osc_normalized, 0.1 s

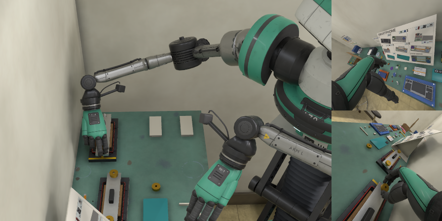R 380 -556 58, 1 0 -100, 55 83 0, 21, tips 15 31 124, 23 66 125, 6 67 125, -10 40 63, -21 39 57. L 490 -37 314, 0 0 -100, -100 0 0, 96, tips 15 12 123, 21 -106 124, 4 -106 125, -13 -107 122, -28 -104 102. Base. Camera 1017 325 1183, -54 -51 -67, -68 73 1

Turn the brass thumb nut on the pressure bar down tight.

[0.000, 0.000, 0.000, 0.000, 0.000, 0.000, 0.87, 0.000, 0.000, 0.000, 0.004, -0.012, 0.005, 0.000, 0.000, 0.000, 0.000, 0.000, 0.000, 0.000, 0.000, 0.000, 0.000, 0.000, 0.000, 0.000, 0.000, 0.000, -1.00, 0.000, 0.000, 0.000, 0.000, 0.000, 0.000, 0.000, 0.000, 0.000, 0.000, 0.000, 0.000, 0.000, 0.000, 0.000, 0.000, 0.000, 0.000]
